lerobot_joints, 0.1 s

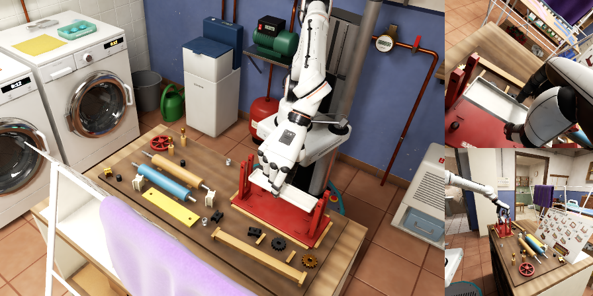R joints -39 4 104 -37 48 28, 547 344 146, 0 0 -100, 98 22 0, 28, tips 22 32 176, 21 100 178, 9 64 90, -15 61 80, -31 60 72. Torso joints 385. Base. Camera 1182 786 909, -51 -57 -64, -76 65 2
{"j1.pos": -39.1, "j2.pos": 3.8, "j3.pos": 103.8, "j4.pos": -36.6, "j5.pos": 47.8, "j6.pos": 27.8, "grip.pos": 21, "thumb_x.pos": 21.6, "thumb_y.pos": 32.1, "thumb_z.pos": 176.2, "index_x.pos": 21.2, "index_y.pos": 99.5, "index_z.pos": 177.6, "middle_x.pos": 9.3, "middle_y.pos": 63.7, "middle_z.pos": 89.5, "ring_x.pos": -14.7, "ring_y.pos": 61.4, "ring_z.pos": 79.6, "little_x.pos": -31.3, "little_y.pos": 59.6, "little_z.pos": 72.4, "t1.pos": 385.2, "forward.pos": 0.0, "left.pos": 0.0, "turn_left.pos": 0.0}

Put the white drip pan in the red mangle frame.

{"j1.pos": -38.9, "j2.pos": 5.7, "j3.pos": 109.4, "j4.pos": -38.6, "j5.pos": 39.2, "j6.pos": 35.8, "grip.pos": 9, "thumb_x.pos": 23.3, "thumb_y.pos": 51.0, "thumb_z.pos": 172.2, "index_x.pos": 23.5, "index_y.pos": 81.7, "index_z.pos": 173.7, "middle_x.pos": 9.4, "middle_y.pos": 63.8, "middle_z.pos": 89.5, "ring_x.pos": -15.1, "ring_y.pos": 61.9, "ring_z.pos": 79.3, "little_x.pos": -30.6, "little_y.pos": 59.5, "little_z.pos": 72.4, "t1.pos": 385.2, "forward.pos": 0.0, "left.pos": -0.1, "turn_left.pos": 0.0}
